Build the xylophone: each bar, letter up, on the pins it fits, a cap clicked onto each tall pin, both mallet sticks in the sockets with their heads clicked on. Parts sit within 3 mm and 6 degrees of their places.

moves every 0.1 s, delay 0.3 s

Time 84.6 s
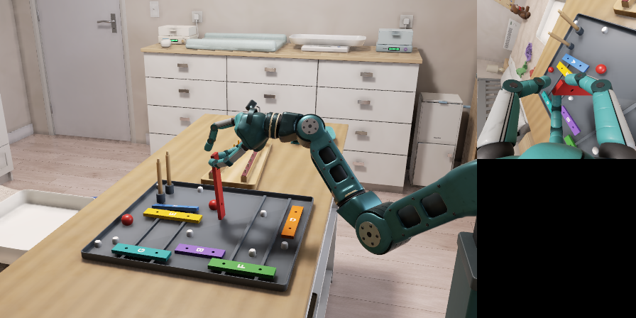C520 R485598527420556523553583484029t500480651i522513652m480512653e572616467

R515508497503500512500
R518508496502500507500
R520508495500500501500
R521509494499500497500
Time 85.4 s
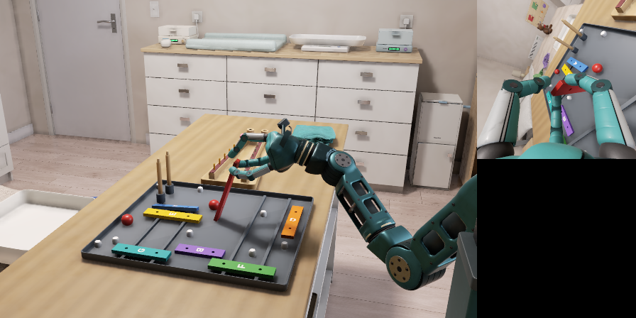C520 R499603524410534526533594490029t500480651i522513652m480512652e586629456

R518512494497500488500
R516513495496500488500
R514514496496500487500
R513516496496500486500
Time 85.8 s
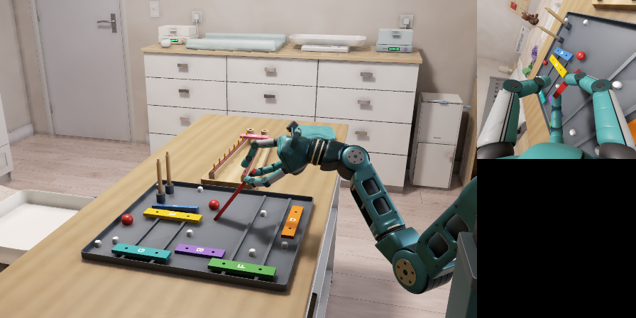C520 R508608521416549524547587486029t500480651i522513652m480512652e589631455

R511516496496499485500
R510517496496499485500
R509518497496500486500
R507519497496500487500
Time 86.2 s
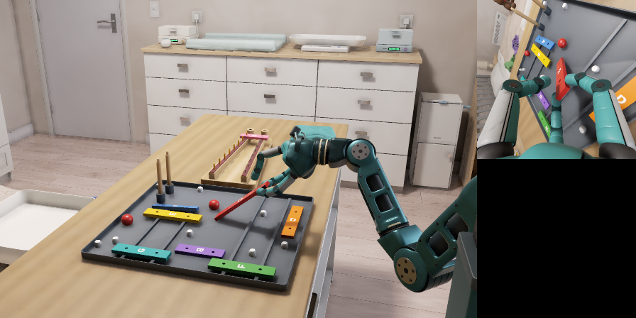C520 R514615519427566521563576482029t500480651i522513652m480512652e590630456

R504520498497500488500
R501521499497500490500
R499520499498500492500
R498518500499500494500
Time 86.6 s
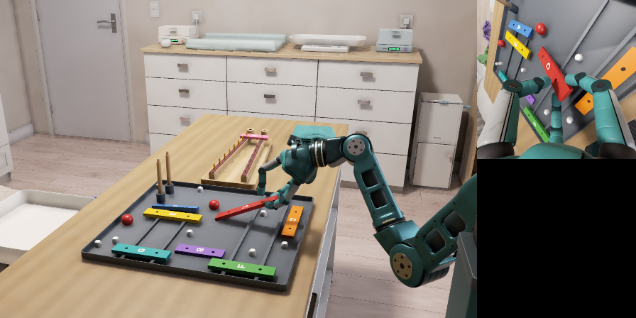C520 R518623518442580516577560478029t500480651i522513652m480512652e589629458

R498515500
R498513500500500499500
R498509500500500499500
R499505500
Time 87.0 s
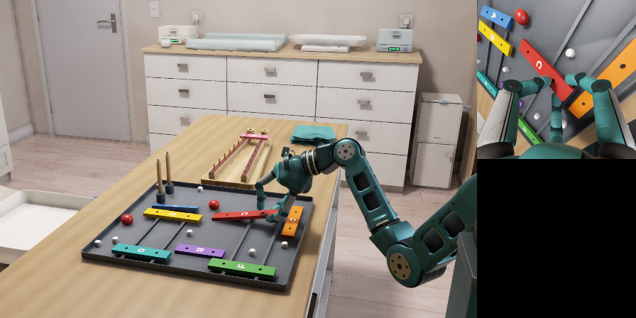C520 R518632517451586514583551476029t500480651i522513652m480512652e587629458

R499502500
hold
R500501499
hold
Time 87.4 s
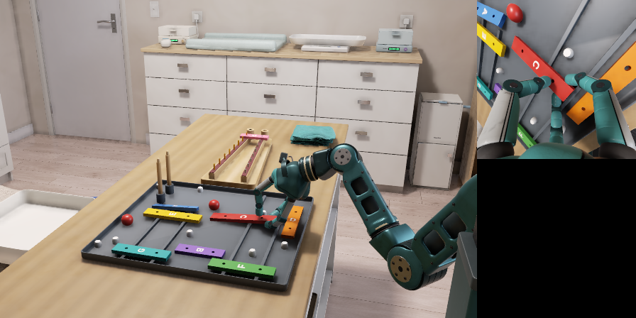C520 R517635517452587514583550476029t500480651i522513652m480512652e587629457

R500500500
hold
hold
hold
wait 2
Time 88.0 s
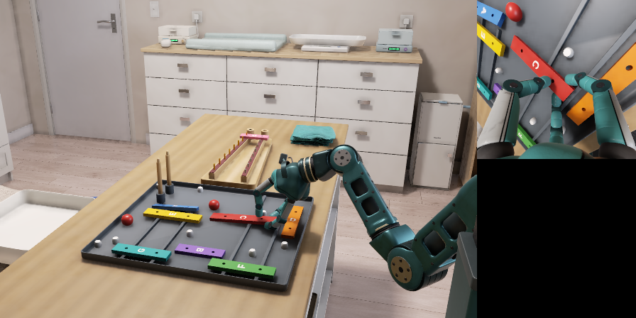C520 R517636517452587514583550476029t500480651i522513652m480512652e587629456

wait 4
Ri495497498m505497498
Rt500496501i498499499m501499499
Rt500491501i503502500m496502500
Rt500489501i505503500m494504500
Rt500492501m494503500
hold
hold
hold
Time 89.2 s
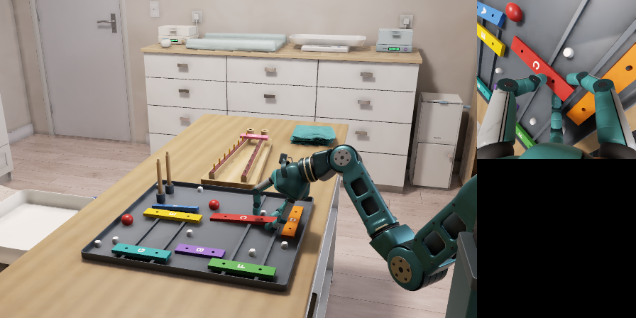C520 R517636517452587514583550476041t500471652i525515652m476514652e587629456

R500491500t500498500i501501500m499501500
R500480500
R500470500
R500465500
R500471500
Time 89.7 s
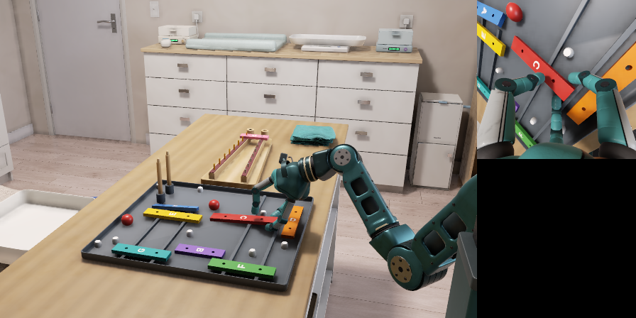C520 R517634517452587514583550476046t500469652i527516652m473516652e587629457

R500480500
R500490500
R500496500
hold
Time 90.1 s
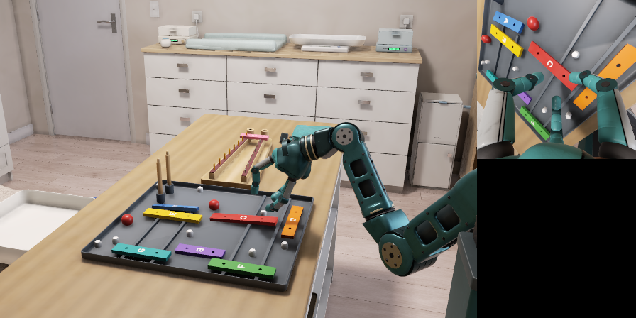C520 R517621517452587514583550476048t500467652i528516652m472516652e584625463

hold
hold
R500497500e500496500
R500490500e500490500
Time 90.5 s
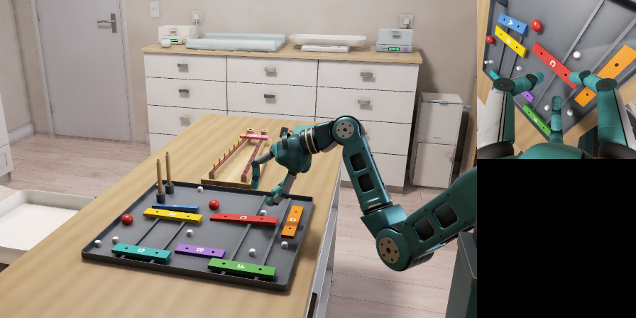C520 R517618517452587514583550476048t500467652i528516652m472516652e583623464

R500483500e500483500
R500477500e500478501
R500473500e499475503
R500474500e499476502
R500478500e500478500
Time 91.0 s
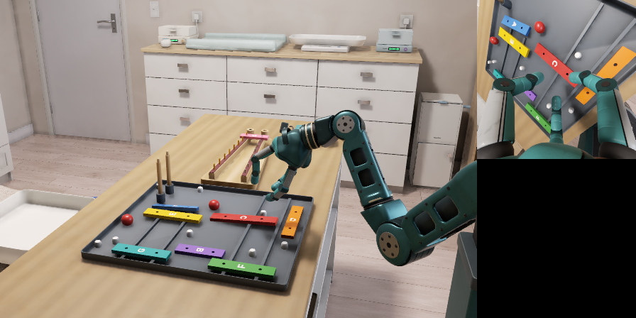C520 R517614517452587514583550476048t500467652i528516652m472516652e583619464

R500478500e500479500
R500479500e500479500
R500479500e500479500
R500480500e500479500
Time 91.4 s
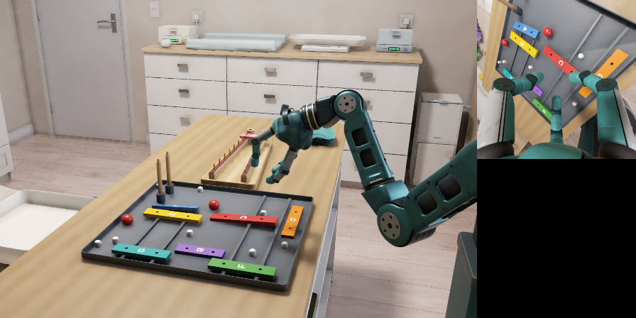C520 R517603517452587514583550476048t500467652i528516652m472516652e582609465

R501481500e501480499
R501480500e501480499
R500481500e501480499
R500487499e501483497
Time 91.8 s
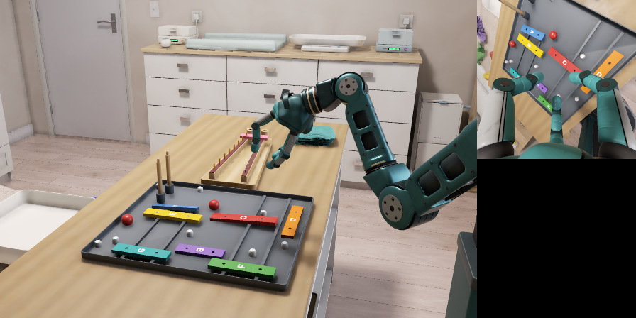C520 R517594517452587514583550476048t500467652i528516652m472516652e582600465

R500495499
hold
hold
hold
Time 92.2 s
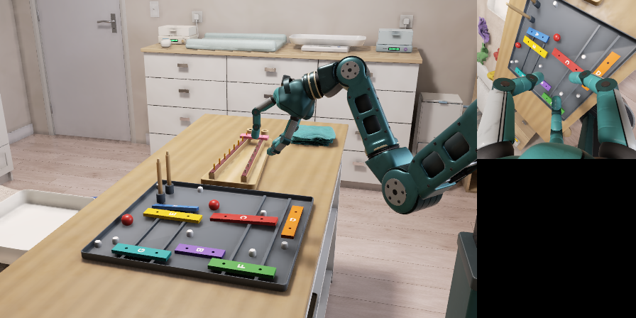C520 R517586517452587514583550476048t500467652i528516652m472516652e583592464

hold
hold
R500499500 B507500500
B520500500
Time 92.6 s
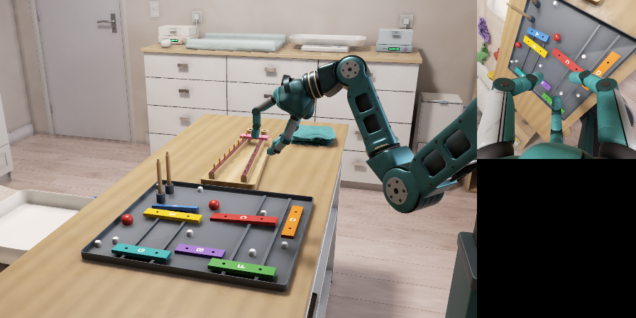C520 R517586517452587514583550476048t500467652i528516652m472516652e583591464

B535500500
B547500500
B556500500
B559500500
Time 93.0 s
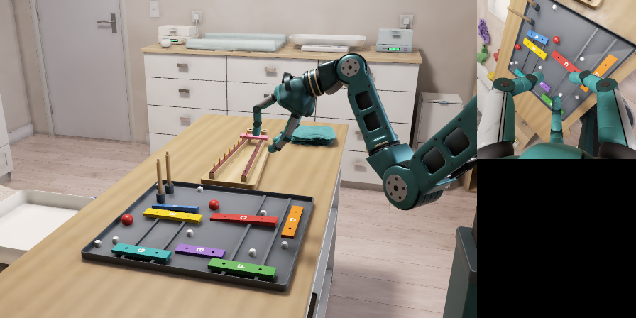C520 R518586521452587515583550477048t500467652i528516652m472516652e584591467

B557500500
B551500500
B541500500
B528500500
